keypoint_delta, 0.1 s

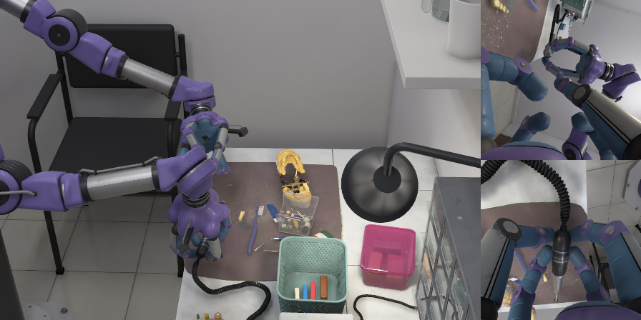R -107 1134 1275, 3 98 21, -52 -17 84, 28, tips 0 -24 176, 26 3 177, 4 24 176, -21 -6 175. L -96 1058 1483, 14 22 -97, 87 -50 1, 14, tips 0 0 179, 34 0 132, 0 -34 132, -34 0 132. Camera 1186, -1 57 82, 100 2 0

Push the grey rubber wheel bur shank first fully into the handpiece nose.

R495495506494494530504497501t502525484i459483469m490464475r531523478 L500500500504498500496502500t500500499i500500500m500500500r500500501
